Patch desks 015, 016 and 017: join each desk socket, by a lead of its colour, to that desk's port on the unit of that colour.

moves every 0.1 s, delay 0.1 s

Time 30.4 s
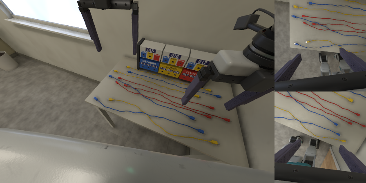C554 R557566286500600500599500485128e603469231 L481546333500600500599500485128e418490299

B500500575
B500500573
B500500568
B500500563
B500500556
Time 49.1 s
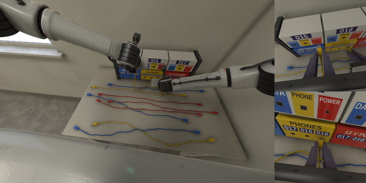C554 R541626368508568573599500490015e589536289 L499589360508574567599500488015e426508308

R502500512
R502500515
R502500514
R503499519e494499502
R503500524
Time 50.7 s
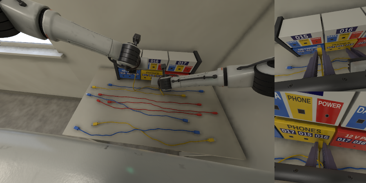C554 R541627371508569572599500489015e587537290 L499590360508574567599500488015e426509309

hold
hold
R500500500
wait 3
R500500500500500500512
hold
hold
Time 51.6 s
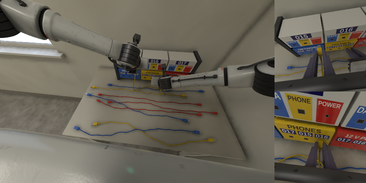C554 R541627371508569572599500489015e588537290 L499590360508574567599500488015e426509308

hold
R500499499
R499494497502500500500
R500488494502501500500
R502483488501503500500
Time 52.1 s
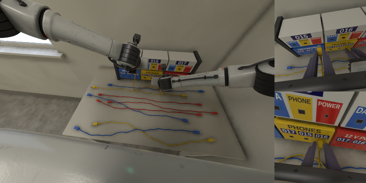C554 R541626370508569572599500489027e588537289 L499590360508574567599500488015e426509308

R507480484500504500500 L502500500500499500500
R519475483500505500500e517480492 L508502502500496500500e503500502
R531471484500507500500e523476488 L515503504500493500500e525504505
R535470486500507500500e526476484 L522505504500493501500
R536470486499507500500 L528507503
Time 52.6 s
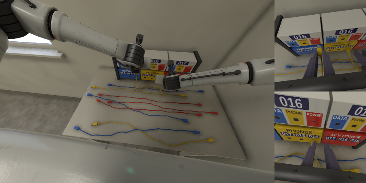C554 R549613362514568572598500481027e597528285 L503591361505574567600500494015e432510310

R536470485499507500500 L534509503501502500500
R534470486500507500500 L539510503501507499500
R532472487500507499500e520483480 L537512504500508499500
R529475489500506499500e515483482 L531512505500506500500
R524480491500505500500 L521511507
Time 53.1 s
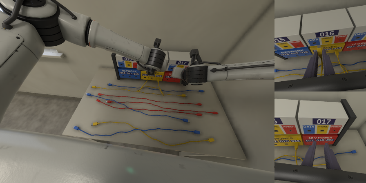C554 R568597354523568570595500468027e611517274 L521596363507574567599500489015e448515311

R519485492500504500500 L512509507
R510492496 L505504504500501499500
R502497499 L501501501
hold
hold
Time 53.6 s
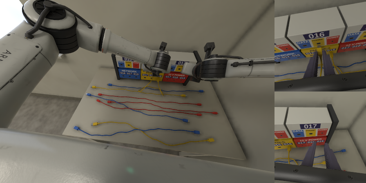C554 R576590350527568568593500463027e616513267 L528600366509574567599500486015e453519311

L500500503
L500501506
L500501507
L501501507
L500500507
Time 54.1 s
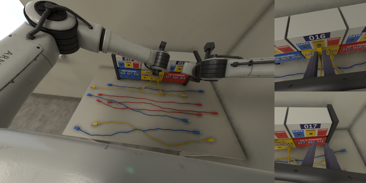C554 R576590350527568568593500463027e616513268 L528600368509574566599500486015e453520311

L500500509
L501500512501500500500
L501500517
L502500522
L502501520
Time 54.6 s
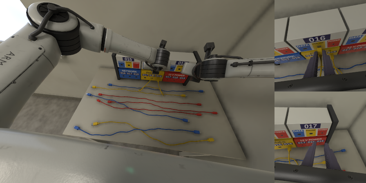C554 R576590351527568568593500463027e616514268 L528600370509575565599500486015e454521311

L501500518
L501500516
L500500509
L500500502
L500500501
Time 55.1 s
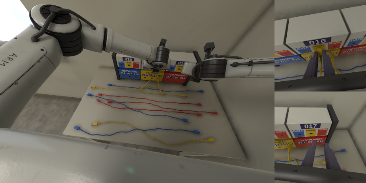C554 R576590351527568568593500463027e616514268 L528600372509576565599500486015e455521311

hold
hold
hold
L500500501501500500512
hold
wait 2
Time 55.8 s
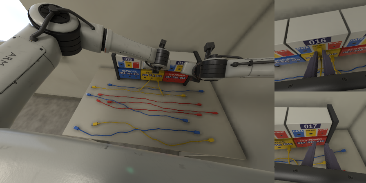C554 R576590350527568568593500463027e616513268 L528600371509574566599500486015e454521311

hold
hold
R501501500500501500503 L500499499
R504504500499503500500 L499494494500499500500
R508508500499505500500 L498489489500498500500
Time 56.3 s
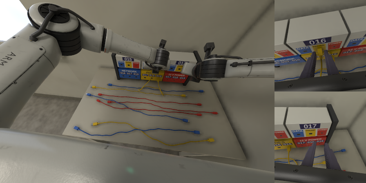C554 R576590350528568568593500462027e616514268 L528599371509574567599500487027e454521311

R511510500500507500500 L492487487499496500500
R512512501500509500500 L483489488499492500500
R513514501499509500500 L472499493499488500500
R515515500499510501500e494504507 L464509499498484500500
R517517499499511501500e493506508 L459513502498482500500
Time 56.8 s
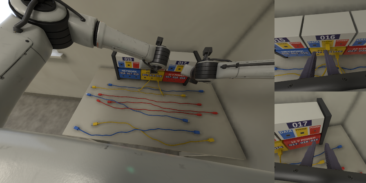C554 R583597351537569562586500449030e614517271 L518596366499575566600500502027e451516311

R518517500499512500500 L459512501498482500500
R518518500499512500500 L459512501498482500500
R518517500499512501500 L459512501498482500500
R518518500499512501500 L459512502498481500500
R518518500499512501500 L459512502498481500500
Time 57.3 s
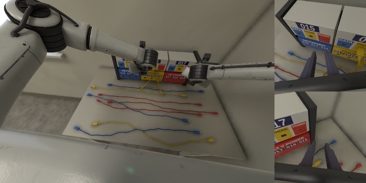C554 R593607351549571550572500430030e611522275 L495602366477577559593500536027e444519312

R518518500499512501500 L459512502498482499500
R518517500500512501500 L459512501498482499500
R518518500500512501500e492509507 L459512501499482499500
R518518500499512501500e491510507 L460513502499482499500e487506500
R518517501499512501500 L460515501498482499500
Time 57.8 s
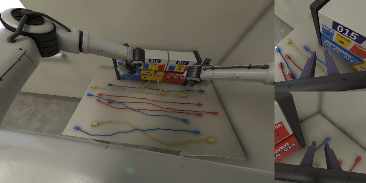C554 R603616351558572537553500415030e608528278 L473609367460580546575500566027e437523313

R518518500499512501500 L461516501499482499500
R516517500500511501500 L463520501499482499500
R516515500500510500500 L466523502499483498500
R514514500500509500500 L471525502499484498500
R512512500500508501500 L478527502499485499500
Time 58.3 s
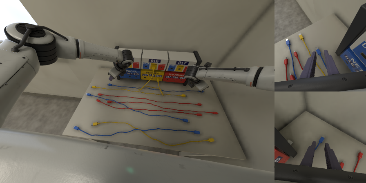C554 R612626351564574522534499406030e603536281 L452620368450582528548500588027e431530313

R511511500500507501500 L486525501500487499500
R509510500500506501500 L492521500500490499500
R505505500500504500500 L496512500500495500500
R502501500500501500500 L499504500
hold
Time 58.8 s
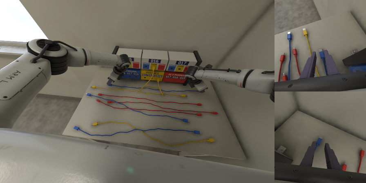C554 R617631351565574515523499403030e600541282 L446631369447583517531501595027e433539312

hold
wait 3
R500500501
hold
hold
hold
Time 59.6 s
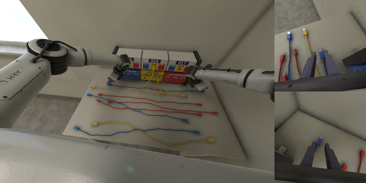C554 R617631351565574515523500403030e601541282 L446631369447583518532500595027e433539312

R503505502500499500500 L500507502501500503500
R506511504500498500500 L500514503502500505500
R508513504 L500516502502500504500
R507512503e496505501 L499514502501500502500
R506510503 L500512500
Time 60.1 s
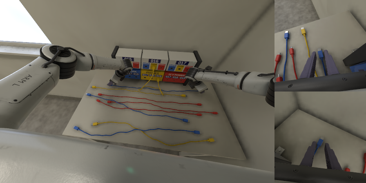C554 R620635352565575516525500403030e600544282 L446636370442579519532500595027e438543312

R507509502 L500510500
R507508501 L500506500
R504506501
R502503501
hold
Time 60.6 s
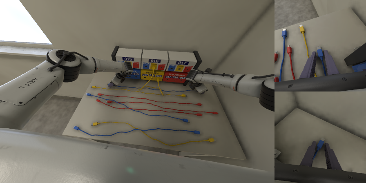C554 R623639353565574516525500403030e598547283 L446640370442579519532500595027e440547312

hold
L500500500500500500482
hold
hold
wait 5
R500501500500499500479
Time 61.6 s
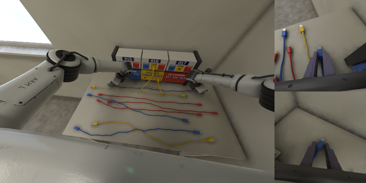C554 R623639353565574517525500403030e598547283 L446640370442579519532500595015e440547312

hold
R500500500
hold
hold
hold
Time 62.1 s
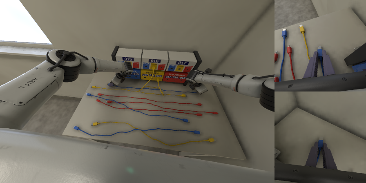C554 R623639353565574517526500403015e598547283 L446640370442579519532500595015e440547312

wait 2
R494492495500498500500 L502493499500505500500
R486484490500495500500 L503486499500509500500
R480477488500493500500 L503480498500512500500
R475475489500492500500e512477495 L504478498500514500500
R466474493500491500500e505479499 L504475497500516500500
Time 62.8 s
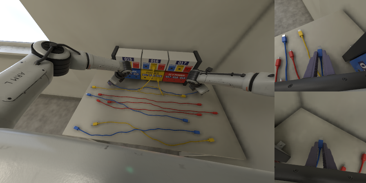C554 R616632349563574523534500406015e604541280 L447633369446579528546500589015e434540312

R459474497499490500500e498481503 L502473497500518500500
R456475501499490500500 L500472498500518500500
R454475503500489500500 L499471499499518500500
R454476503500489500500 L499472498499518500500
R454476503500489500500e487486508 L498472498500518500500
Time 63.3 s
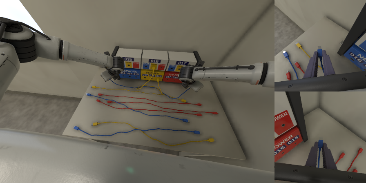C554 R592618349557574535553500415015e603531281 L448618368459579545573499568015e420526310

R453476504500489500500e484484509 L497472498500518500500e468486486
R454476503500489500500e484485508 L497471499499518501500e467490484
R454476503500488500500e483486508 L497471499500518501500
R454475503500488500500 L498472499500517500500
R453476503499489500500 L498474499500516500500
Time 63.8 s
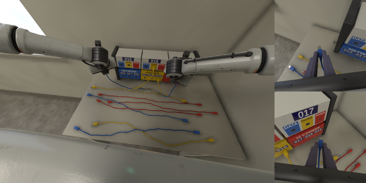C554 R567604351548574547570500429015e595523286 L447602367477579557592500538015e402517302

R453478504499489500500 L498476499500515500500
R452480505500489500500e478489507 L498480499500513500500
R450482506501488501500e475489507 L499484499500510500500
R449487507500488501500e471494508 L500491500500506500500
R449491508500489500500e469498508
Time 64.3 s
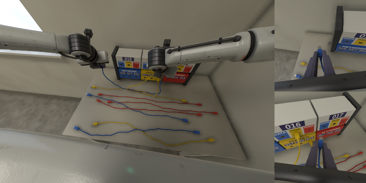C554 R540593353536574556584500446015e583517290 L446590366491579561599500515015e390512292

R448495510500488500500e469501507
R447498510500488501500e469504506
R448500510500488501500e468505505
R449503511501488500500e468506503
R453512511501489500500
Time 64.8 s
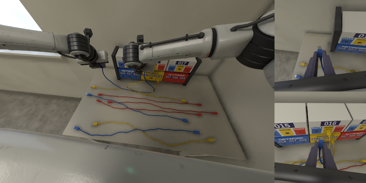C554 R511591359524575562594499465015e565518294 L446590366492579561599500514015e390512292

R460523511500490501500
R476534510500491501500
R491543508501493501500e495523501
R499546507501494501500
R501544507500494500500
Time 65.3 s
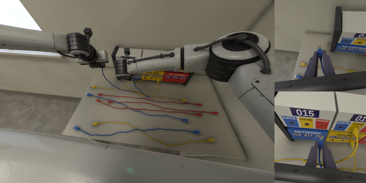C554 R496608364513574566598500481015e553528295 L446590366492579561599500514015e389512291

R502537508500495500500
R502530509500496500500
R502524509
R501518508500499500500e494511498
R500510504500499500500e495504499
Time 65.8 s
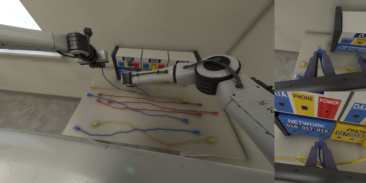C554 R497625369508575566599500488015e552541294 L446590366492579561599500514015e389512291

hold
hold
hold
hold
R502500505
R503500508500500501500
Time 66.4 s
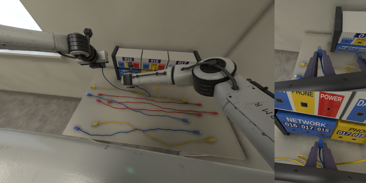C554 R497627370508575566599500489015e551542294 L446590366492579561599500514015e390512292

R502500508
R501500507
R500500506
R501500507
R502500509
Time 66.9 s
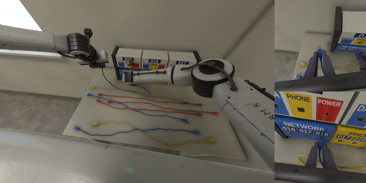C554 R498627373507575566599500489015e550543294 L446590366492579561599500514015e390512292

R502500512501500500500
R503500515
R503500519
R503500516
hold
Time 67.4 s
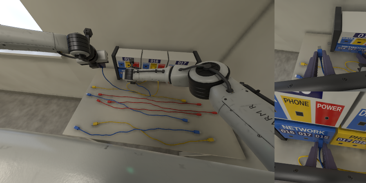C554 R498627377507576565599500488015e548545294 L446590367492579561599500514015e389512292

R502500507
R501500501
R501499500
hold
hold
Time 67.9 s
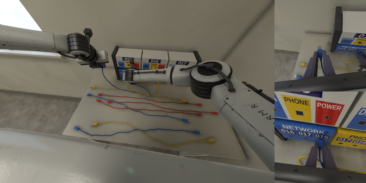C554 R498627375507575566599501489015e550544294 L446590366492579561599500514015e390512292

hold
R501499500501500500512
hold
hold
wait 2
R501499500
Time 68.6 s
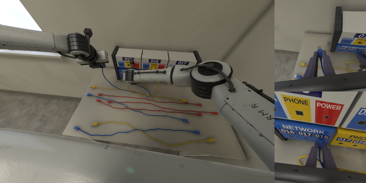C554 R498627376507575566599501489015e550544294 L446590366492579561599500514015e390512291

R499499499
R498495495500501499500e499491500 L502501503500503500500
R498488489500502500500 L505503505499506500500
R500482485500503500500 L508504505499508500500
R506478484500504500500 L513504505500509500500
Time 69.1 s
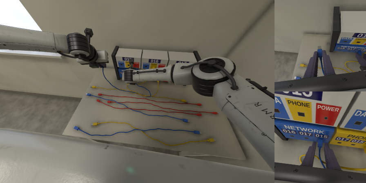C554 R498624373508574567599501487027e550541294 L447591368494579561600500510015e390512292

R515471484499506500500 L522507505500508500500
R524464485499508500500e522472502 L530509504500508500500e508501509
R528462485500509500500e523469500 L534510503500508500500e519501515
R529463485500509500500e524472498 L533510502500507500500
R527465486499508499500e520476497 L528509503500505500500
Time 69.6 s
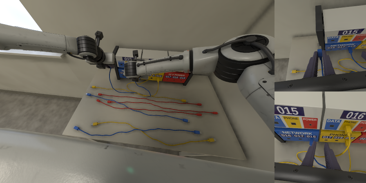C554 R505609365515574565597501477027e561528295 L458594370503579561600500495015e396513297

R525469487499507499500e518478496 L522510505500504500500
R521473489500507500500 L515509506
R517479492500506500500 L509507506
R509488496 L505504504
hold
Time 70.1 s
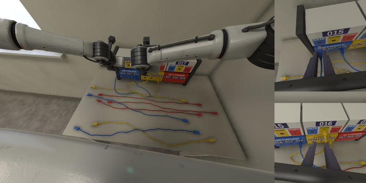C554 R519592358523574563593501464027e571517293 L471600372507580560599500488015e404516303

hold
hold
hold
L500500503501500500500
L500500507
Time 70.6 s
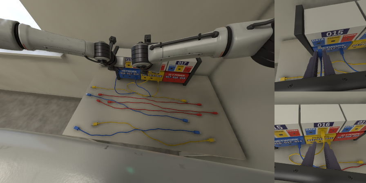C554 R520590358525574562593501463027e571517293 L472600373508579560599500488015e405516303

L500500507
L501499506
L501500507
L501500507
L501500508
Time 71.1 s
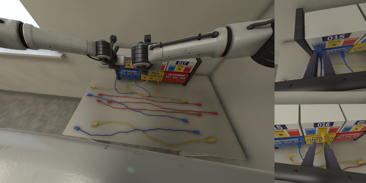C554 R520590358525574562593500463027e571517293 L472600377508579561599500488015e406516304

L501500511
L501500513
L501500516
L501500514
L500500511
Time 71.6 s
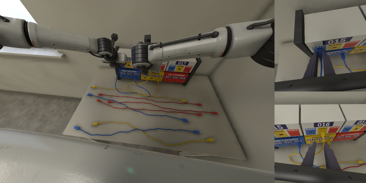C554 R520590358525574562593501463027e571517294 L472600380507580559599500488015e408517306

L500500505
L499500500
L499500499
hold
L500500499
